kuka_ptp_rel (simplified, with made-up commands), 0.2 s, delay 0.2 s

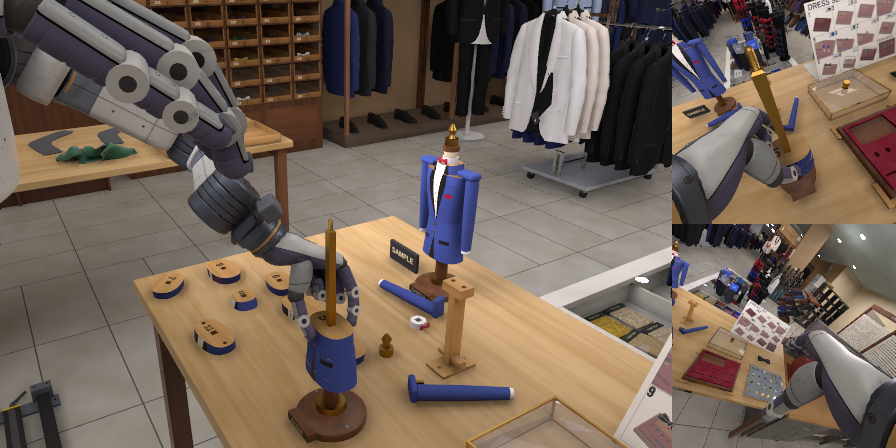R joints 112 100 -79 114 103 -65 -2, 449 -431 1367, 32 11 -94, 89 32 34, 96, tips 15 -12 123, 21 106 124, 4 106 125, -13 107 122, -28 104 102. L joints 52 25 -77 107 13 -84 115, 552 13 1010, 21 -37 -90, -87 -49 0, 33, tips 15 -13 124, 15 -77 125, 6 -45 62, -10 -43 56, -22 -41 51. Torso joints 856. Camera 551 -670 1458, 1 92 -40, 100 -1 0

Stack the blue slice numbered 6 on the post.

R: PTP_REL {A1 0.01, A2 0.00, A3 0.01, A4 0.05, A5 -0.02, A6 -0.01, A7 0.05}
L: PTP_REL {A1 0.12, A2 1.02, A3 0.39, A4 1.56, A5 0.47, A6 -0.64, A7 -0.17}
L: GRIP(38.0)
L: SET_index({index_x 0.0, index_y 0.9, index_z 0.0})
L: SET_middle({middle_x 0.0, middle_y -0.6, middle_z 3.4})
L: SET_ring({ring_x 0.0, ring_y 1.1, ring_z 3.7})
L: SET_little({little_x -0.2, little_y 0.4, little_z 2.3})
